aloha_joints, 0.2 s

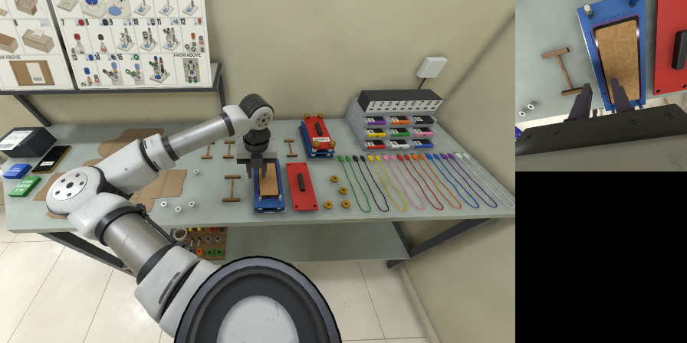R joints -63 90 81 124 85 97 116, 636 5 94, 0 0 -100, 3 -100 0, 32. Torso joints 582. Base. Head 0 50. Camera 247 0 569, 64 0 -77, 0 -100 0
[-1.092, 1.578, 1.416, 2.169, 1.480, 1.693, 2.026, 0.29, 0.582, 0.000, 0.000, 0.000, 0.003, 0.873]

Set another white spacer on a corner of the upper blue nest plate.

[-1.228, 1.554, 1.423, 2.207, 1.498, 1.700, 2.126, 0.29, 0.581, 0.000, 0.000, 0.000, 0.006, 0.872]
